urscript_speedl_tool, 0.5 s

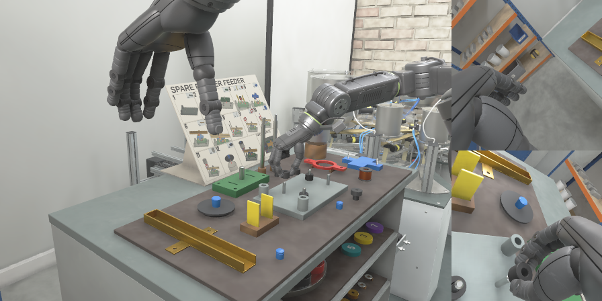R 147 317 871, -5 100 -1, -99 -6 -15, 14, tips 12 26 104, 20 53 105, 5 53 104, -8 35 47, -18 35 43. L -47 73 355, 0 100 0, 75 0 -67, 81, tips 13 10 103, 18 -89 104, 3 -90 105, -11 -90 102, -24 -88 86. Base. Camera 397, 0 29 96, 100 0 0

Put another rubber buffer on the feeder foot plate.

speedl(in_tool([0.002, 0.002, 0.007, 0.00, 0.00, 0.00]), a=5) # right
rq_move(255) # right
set_thumb([0.000, 0.000, 0.000]) # right
set_index([0.000, 0.000, 0.000]) # right
set_middle([0.000, 0.000, 0.000]) # right
set_ring([0.000, 0.000, 0.000]) # right
set_little([0.000, 0.000, 0.000]) # right
speedl(in_tool([-0.001, 0.000, 0.000, 0.00, 0.00, 0.00]), a=5) # left
rq_move(0) # left
set_thumb([0.000, 0.000, 0.000]) # left
set_index([0.000, 0.000, 0.000]) # left
set_middle([0.000, 0.000, 0.000]) # left
set_ring([0.000, 0.000, 0.000]) # left
set_little([0.000, 0.000, 0.000]) # left
set_base([0.000, 0.000, 0.000])
